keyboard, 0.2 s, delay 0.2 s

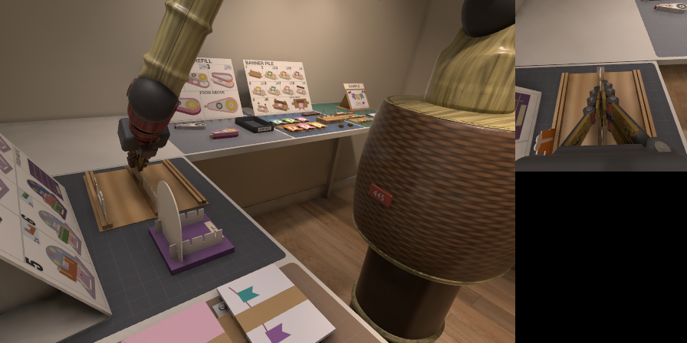R -284 303 665, -40 71 58, 82 0 57, 1. Camera 356, 3 42 91, 100 -8 0

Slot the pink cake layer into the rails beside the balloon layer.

> d1 r19 s1 x1
